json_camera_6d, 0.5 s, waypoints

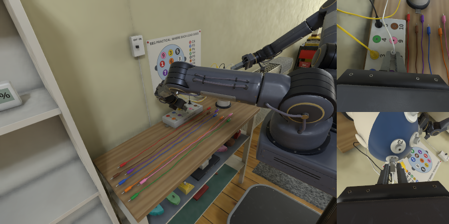R 410 -274 1083, -89 40 23, -32 -18 -93, 18. L 96 -23 1037, 56 36 74, 68 31 -66, 11. Base. Camera 577, -9 -86 -50
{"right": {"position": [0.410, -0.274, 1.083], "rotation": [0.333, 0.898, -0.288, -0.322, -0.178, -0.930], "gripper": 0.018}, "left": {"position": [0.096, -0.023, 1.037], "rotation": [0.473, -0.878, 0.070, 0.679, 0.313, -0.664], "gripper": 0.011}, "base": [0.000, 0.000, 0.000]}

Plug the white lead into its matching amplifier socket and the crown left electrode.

{"right": {"position": [0.410, -0.274, 1.082], "rotation": [0.332, 0.899, -0.286, -0.320, -0.178, -0.930], "gripper": 0.018}, "left": {"position": [0.096, -0.018, 1.040], "rotation": [0.478, -0.874, 0.085, 0.679, 0.307, -0.667], "gripper": 0.000}, "base": [0.000, 0.000, 0.001]}
